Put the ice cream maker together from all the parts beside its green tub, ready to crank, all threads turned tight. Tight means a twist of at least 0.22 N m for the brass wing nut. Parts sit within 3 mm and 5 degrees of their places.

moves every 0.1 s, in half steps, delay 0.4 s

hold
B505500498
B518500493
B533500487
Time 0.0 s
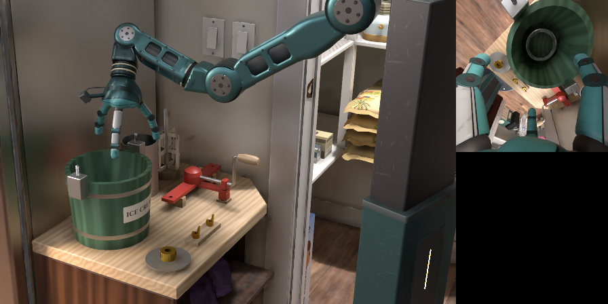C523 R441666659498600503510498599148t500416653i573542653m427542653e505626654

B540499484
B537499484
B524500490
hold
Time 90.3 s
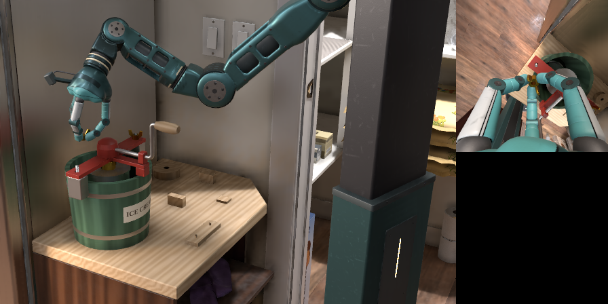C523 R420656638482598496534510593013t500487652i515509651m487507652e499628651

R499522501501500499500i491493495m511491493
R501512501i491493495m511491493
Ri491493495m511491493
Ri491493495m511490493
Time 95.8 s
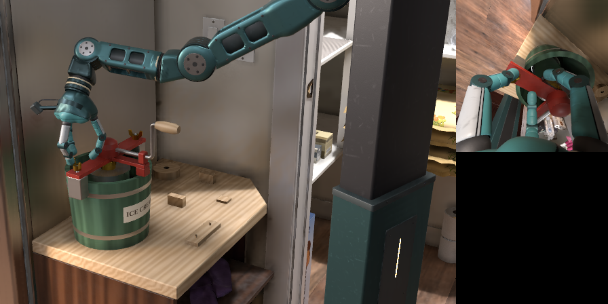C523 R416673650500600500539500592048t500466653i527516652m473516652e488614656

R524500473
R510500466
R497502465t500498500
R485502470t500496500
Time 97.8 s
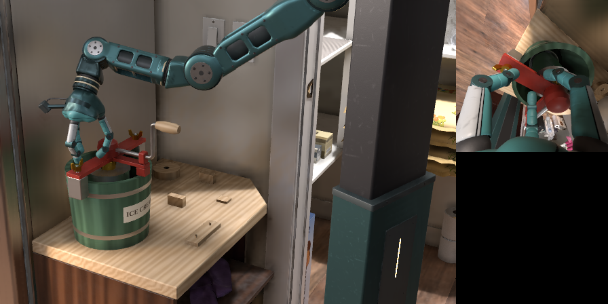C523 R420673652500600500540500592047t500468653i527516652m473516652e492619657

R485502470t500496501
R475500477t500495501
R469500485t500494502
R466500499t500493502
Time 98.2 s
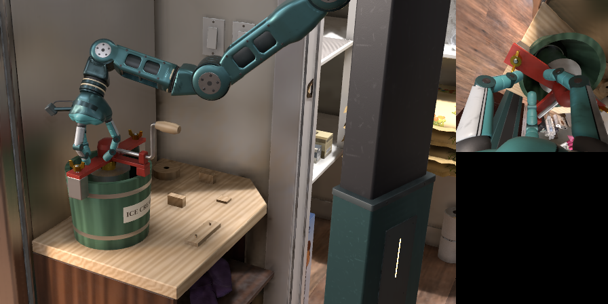C523 R424673647500600500540500592042t500474651i527516652m473516652e496625654

R467500512t500494502
R474500525t500495501
R483500532
R497500535t500500499
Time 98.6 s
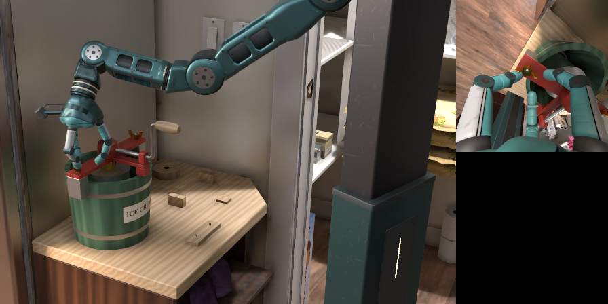C523 R420673643501600500539500592044t500471652i527516652m473516652e492621652

R507500534t500503499
R520500528t500505499
R529500519t500506499
R535502508t500507499
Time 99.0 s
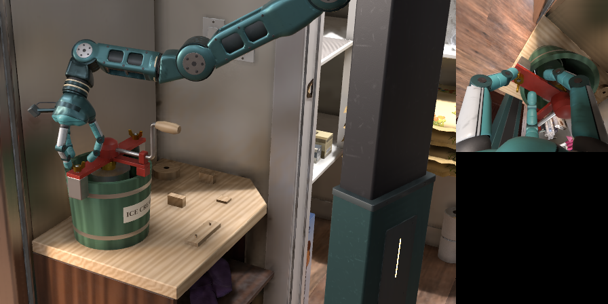C523 R415673647501600500539500592049t500463654i527516652m473516652e487613654

R537502496t500507498
R533500483t500506499
R524500473
R510500466
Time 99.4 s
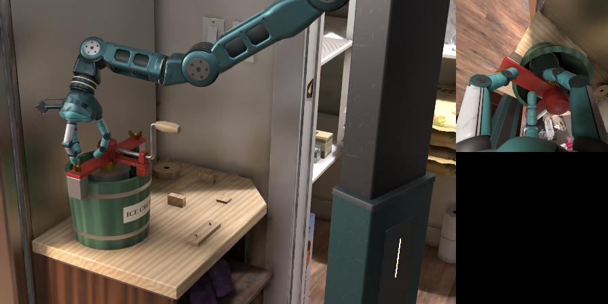C523 R419673652500600500540500592048t500465653i527516652m473516652e490617657

R498502463t500498500
R485502470t500496501
R475502477t500495501
R468500489t500494502
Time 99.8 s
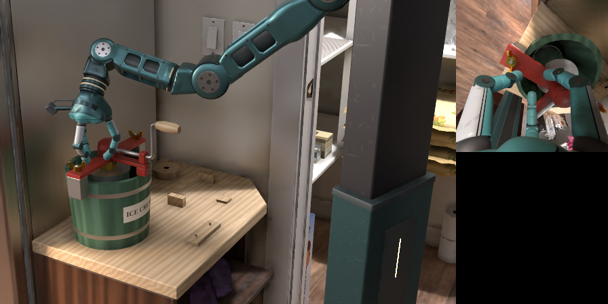C523 R424673649500600500540500592043t500473651i527516652m473516652e496624655

R466500499t500493502
R467500512t500494502
R472500523
R483500532
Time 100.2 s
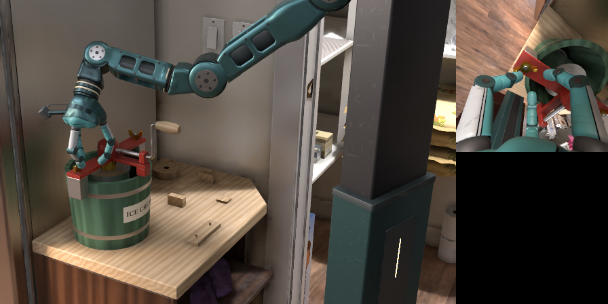C523 R421674643501600500540500592043t500473651i527516652m473516652e494623652

R496500537
R510500534t500502499
R520500528t500504498
R531500518t500505498
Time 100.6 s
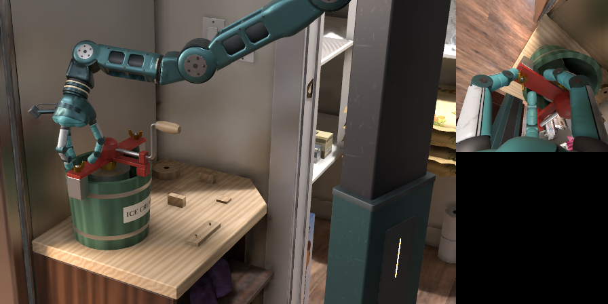C523 R415674645501600500539500592048t500465654i527516652m473516652e488614653

R535500508t500506498
R536502494t500506499
R532500481t500505499
R522500471t500503500
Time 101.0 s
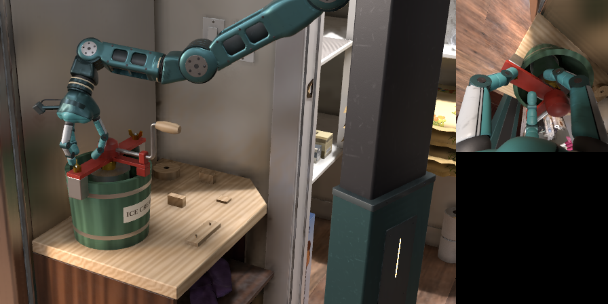C523 R417673652500600500540500592049t500464653i527516652m473516652e489615656

R510500466
R496502466t500498501
R484502468
R475502477t500495501
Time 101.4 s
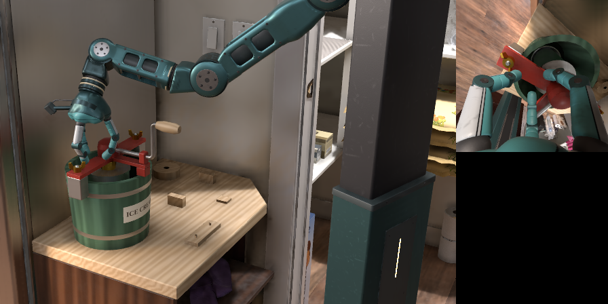C523 R424673650500600500540500592044t500472651i527516652m473516652e495623656

R469500488t500494502
R466500502t500493502
R467500512
R477500516t500496501
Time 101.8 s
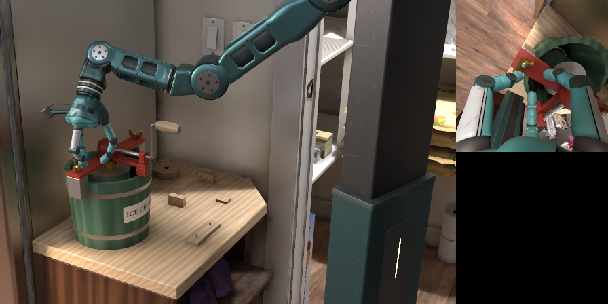C523 R423674644501600500540500592042t500474651i527516652m473516652e495624652

R485500516
R492500512
Rt500502499
Rt500503499
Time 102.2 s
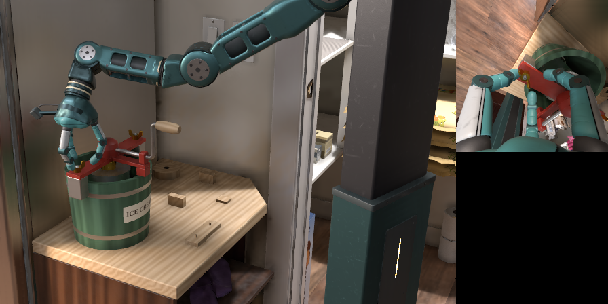C523 R416674644501600500539500592047t500466653i527516652m473516652e489616652

Rt500504499
R500496506t500503499i498499500m502499500
R500482506500500503500i493496500m507496500
R498468504501496504500t500504499i498499500m502499500
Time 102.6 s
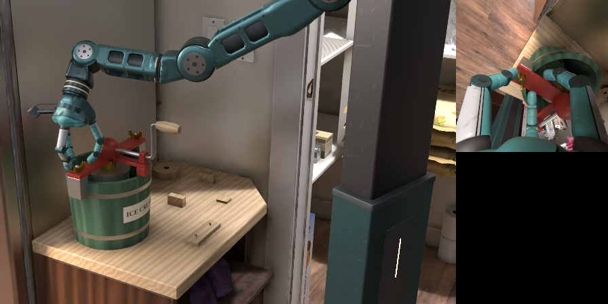C523 R415674645501600500539500592049t500464653i527516652m473516652e487613653

R499474496500488506500t500510497i494496497m506496497
R500490486500480506500t500511497i493496497m507496497
R501498480500474506500t500509498i492496497m508496497
R498500480501474504500t500500501i500500502m500500502
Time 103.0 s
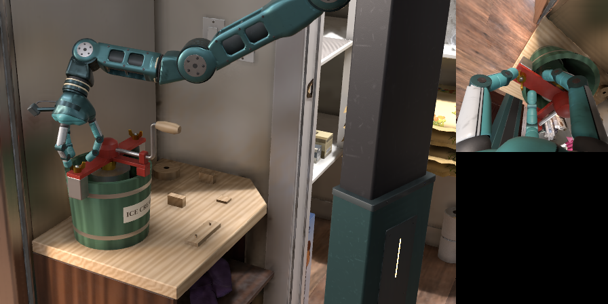C523 R415671645499600500539500592043t500465653i524514652m477514652e488614653

R498508486501474504500t500500502i501501503m499501503
R499514496501478501500t500500502i501500503m499500503
R500518500500486500500t500503501
R501518501500494500500i499499500m501500500
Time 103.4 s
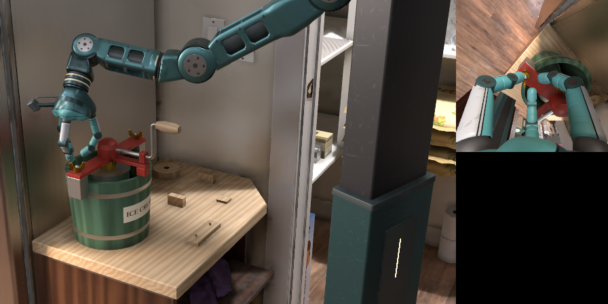C523 R415669643495600500524501597024t500477650i517510649m483510649e487614653

R501516501500506497500t500509496i488493494m512493494
R501512501499520496500t500502500i499500500m501500500
R501506501499534496500m498501501
R503502503499544499500
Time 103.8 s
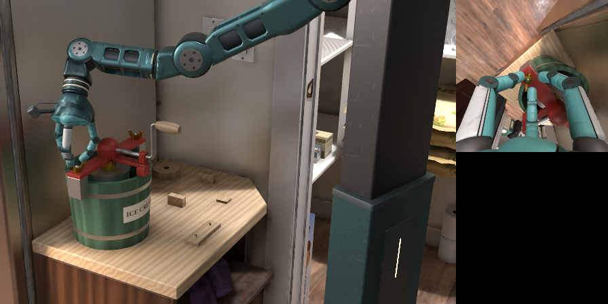C523 R414672641494600500510501599026t500477652i518510653m482510653e485611652

R504502504499548501500m494503503
R506502503497548500500m495503502
R504502502497548500500m495503502
R504502502499548499500
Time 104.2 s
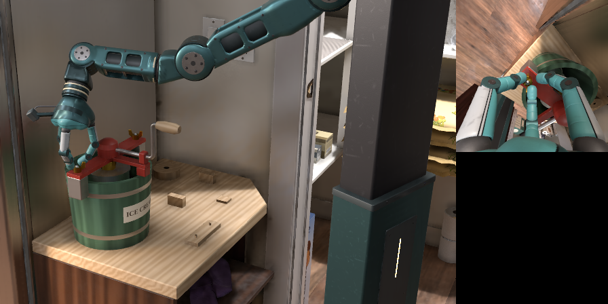C523 R414674642496600500528501596020t500480652i516509652m487508651e486612652

R506500500500548500500t500502500
R504500499499550501500
R504502499499550501500t500503499m496502501
R504502499497548500500
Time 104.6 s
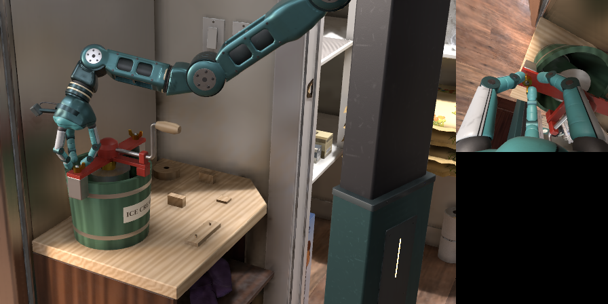C523 R415674643496600499560503580024t500478653i517510653m483510652e493621651

R504502499499548499500t500504498
R504500499499548499500
R503500497500542500500t500506498
R501500499500532500500
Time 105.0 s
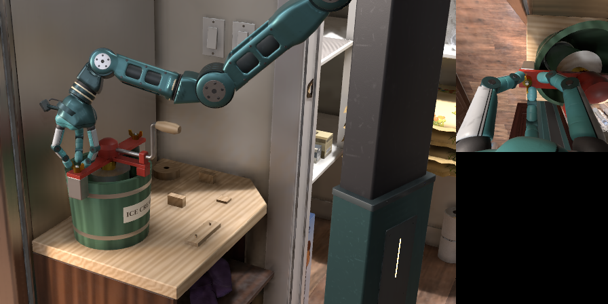C523 R416674643496600500584504554025t500478653i517510653m483510652e498627648

R499500499500518500500t500507498
R499500499
Rt500508497
Rt500509497
